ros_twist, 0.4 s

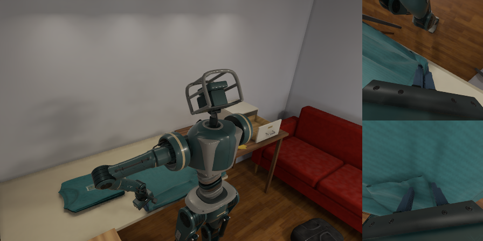R 333 -211 809, 0 -1 -100, 66 -75 0, 44. L 192 286 820, 7 -25 -97, -22 94 -26, 2. Base. Camera -744 755 1944, 72 -52 -46, -57 -82 5

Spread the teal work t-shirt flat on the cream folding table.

right_twist: {linear: {x: 0.000, y: 0.000, z: -0.007}, angular: {x: 0.00, y: 0.00, z: 0.00}}
right_gripper: {position: 0.044}
left_twist: {linear: {x: 0.000, y: 0.000, z: 0.000}, angular: {x: 0.00, y: 0.00, z: 0.00}}
left_gripper: {position: 0.000}
cmd_vel: {linear: {x: 0.000, y: 0.000}, angular: {z: 0.000}}
